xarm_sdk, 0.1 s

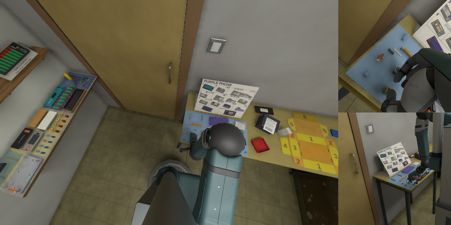R 65 420 16, 1 0 -100, 3 100 0, 9, tips 18 30 107, 18 64 108, 6 44 74. Base. Head 100 66. Camera -71 232 908, -7 40 -91, 98 18 0
arm.set_servo_cartesian([64.7, 419.6, 16.2, -179.9, 0.6, 178.2])
arm.set_gripper_position(77)
arm.move_thumb(17.5, 29.9, 106.8)
arm.move_index(17.6, 63.8, 107.9)
arm.move_middle(6.5, 43.6, 74.3)
base.move(0.0, 0.0, 0.0)
head.move(100.4, 65.9)

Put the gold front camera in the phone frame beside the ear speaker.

arm.set_servo_cartesian([62.6, 419.4, 7.1, -179.8, 0.2, 178.1])
arm.set_gripper_position(76)
arm.move_thumb(17.5, 29.7, 107.2)
arm.move_index(17.4, 63.6, 107.8)
arm.move_middle(5.7, 43.7, 74.2)
head.move(100.2, 65.9)
